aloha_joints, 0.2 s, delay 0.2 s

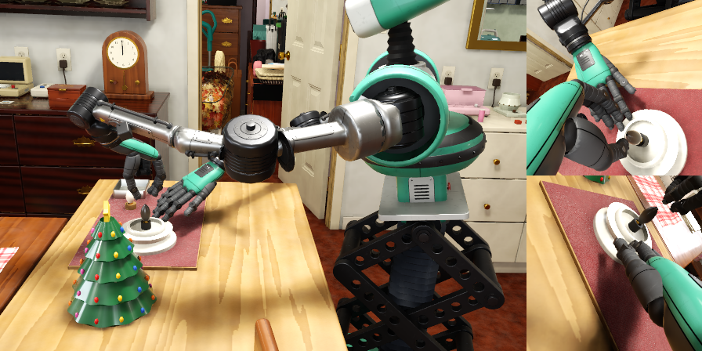R joints 66 7 -71 89 37 -65 19, 496 164 19, 9 -1 -100, 58 81 4, 31, tips 56 104 74, 28 144 95, 4 156 98, -18 145 97, -40 123 85. L joints 87 40 -60 50 105 -111 -105, 563 298 129, 0 -1 -100, 50 86 0, 23, tips 16 -29 123, 23 -67 125, 6 -67 125, -10 -41 65, -21 -39 59. Torso joints 193. Base. Camera 55 1198 545, 25 -91 -34, -96 -28 4
[1.521, 0.693, -1.054, 0.873, 1.830, -1.942, -1.825, 0.24, 0.016, -0.029, 0.123, 0.023, -0.067, 0.125, 0.006, -0.067, 0.125, -0.010, -0.041, 0.065, -0.021, -0.039, 0.059, 1.144, 0.126, -1.240, 1.556, 0.652, -1.129, 0.331, 0.32, 0.056, 0.104, 0.074, 0.028, 0.144, 0.095, 0.004, 0.156, 0.098, -0.018, 0.145, 0.097, -0.040, 0.123, 0.085, 0.193, 0.000, 0.000, 0.000]

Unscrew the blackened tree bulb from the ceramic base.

[1.696, 0.523, -1.556, 0.600, 1.977, -2.022, -2.402, 0.31, 0.015, -0.025, 0.125, 0.023, -0.069, 0.126, 0.006, -0.069, 0.126, -0.010, -0.040, 0.066, -0.021, -0.039, 0.060, 1.154, 0.108, -1.247, 1.522, 0.680, -1.156, 0.313, 0.16, 0.055, 0.104, 0.074, 0.027, 0.141, 0.099, 0.008, 0.140, 0.114, -0.018, 0.145, 0.097, -0.040, 0.123, 0.084, 0.193, 0.000, 0.000, 0.000]
